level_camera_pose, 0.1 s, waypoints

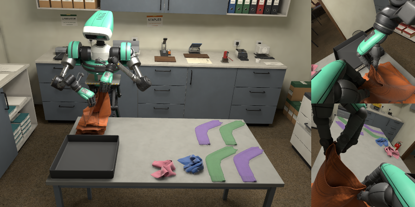R -401 807 1626, 17 95 25, 92 -6 -40, 0, tips 14 42 125, 23 52 126, 2 49 126, -12 46 122, -28 49 109. L -352 738 1701, -24 97 7, 10 -5 99, 0, tips 14 -40 125, 21 -52 126, 2 -49 126, -13 -47 121, -28 -49 109. Base. Camera 1012, 1 44 90, 100 -3 0
R400702656517595525592494460000t500500500i500500500m500500500r500500500l500500500 L412685675476597507510495599000t500500500i500500500m500500500r500500500l500500500 B500500500

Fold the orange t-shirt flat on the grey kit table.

R396698657520595522584496445001t505533484i496478491m503491494r500501500l500501500 L412685675475597508510494599000t504465483i498522491m502509495r500499501
